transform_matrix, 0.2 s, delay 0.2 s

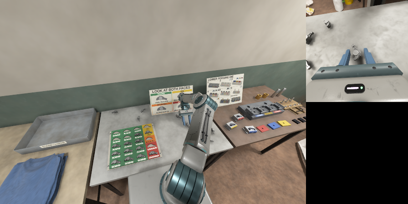R 461 -286 26, -75 7 -65, 9 100 0, 42. Base. Camera 4 130 787, 71 -18 -68, -24 -97 0
matrix: -0.651 0.092 -0.753 0.461 0.060 0.996 0.070 -0.286 0.757 0.001 -0.654 0.026; gripper: 0.042
base: 0.000 0.000 0.000

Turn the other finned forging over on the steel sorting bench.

matrix: -0.619 0.091 -0.780 0.462 0.058 0.996 0.071 -0.286 0.783 -0.002 -0.622 0.018
